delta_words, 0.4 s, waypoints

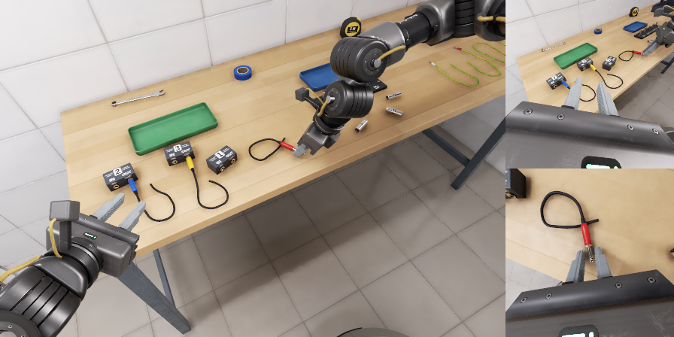R 97 574 525, -36 91 21, 52 0 86, 19. L -233 426 272, 14 40 91, 92 29 -27, 28. Camera 590, -4 78 63, 100 5 0

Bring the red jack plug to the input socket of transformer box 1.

R down 2 L right 0
